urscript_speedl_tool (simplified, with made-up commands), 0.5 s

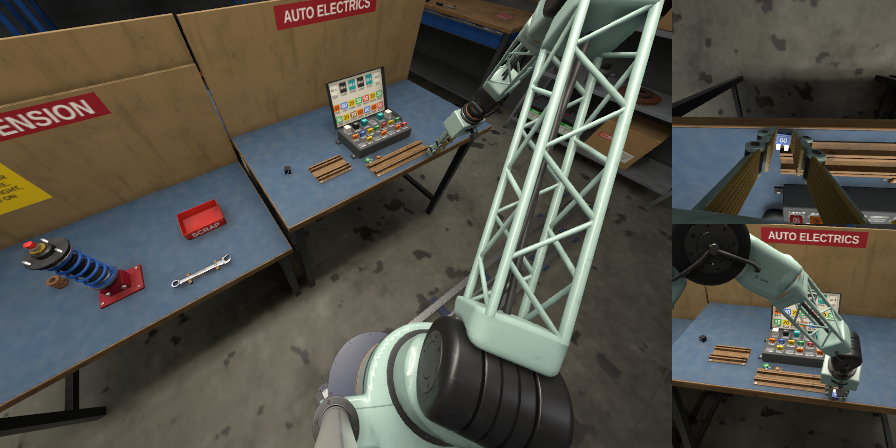R 493 705 938, -16 93 34, -91 -1 -43, 28. Base. Camera 1585, 0 82 57, 100 0 0

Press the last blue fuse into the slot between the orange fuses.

speedl(in_tool([-0.041, 0.022, -0.069, -0.13, -0.12, 0.44]), a=5)
rq_move(229)
set_base([0.000, 0.000, 0.000])
